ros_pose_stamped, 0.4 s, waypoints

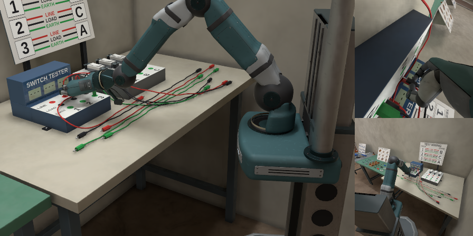R 737 -148 88, 64 -71 -30, 75 67 1, 2, tips 17 33 107, 19 54 108, 7 45 63. Base. Camera 203 1272 667, 10 -90 -43, -99 -11 -1
pose: {position: {x: 0.7367, y: -0.1477, z: 0.0881}, orientation: {x: 0.331, y: 0.736, z: -0.239, w: 0.540}}
gripper: {position: 0.0017}
thumb: {thumb_x: 0.0174, thumb_y: 0.0330, thumb_z: 0.1071}
index: {index_x: 0.0188, index_y: 0.0542, index_z: 0.1082}
middle: {middle_x: 0.0066, middle_y: 0.0451, middle_z: 0.0625}
base: {forward: 0.0000, left: 0.0000, turn_left: 0.000}

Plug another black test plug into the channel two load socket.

pose: {position: {x: 0.7473, y: -0.1504, z: 0.0902}, orientation: {x: 0.331, y: 0.736, z: -0.240, w: 0.540}}
gripper: {position: 0.0000}
thumb: {thumb_x: 0.0168, thumb_y: 0.0372, thumb_z: 0.1029}
index: {index_x: 0.0209, index_y: 0.0440, index_z: 0.1022}
middle: {middle_x: 0.0066, middle_y: 0.0444, middle_z: 0.0627}
